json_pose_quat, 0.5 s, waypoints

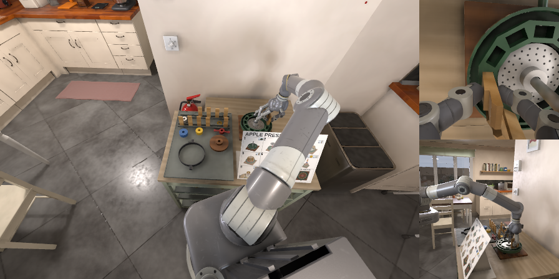R 565 -498 111, 3 8 -100, 40 91 9, 14, tips 0 -19 175, 30 98 176, 0 18 178, -30 95 177. Base. Camera 8 131 907, 55 -20 -81, -34 -94 0
{"arm": {"position": [0.565, -0.498, 0.111], "rotation": [0.008, 0.204, 0.978, 0.045], "gripper": 0.014, "thumb": [0.000, -0.019, 0.175], "index": [0.030, 0.098, 0.176], "middle": [0.000, 0.018, 0.178], "ring": [-0.030, 0.095, 0.177]}, "base": [0.000, 0.000, 0.000]}

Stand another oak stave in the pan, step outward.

{"arm": {"position": [0.564, -0.497, 0.111], "gripper": 0.022, "thumb": [0.000, -0.023, 0.175], "index": [0.030, 0.112, 0.167], "middle": [0.000, 0.021, 0.178], "ring": [-0.030, 0.114, 0.165]}}
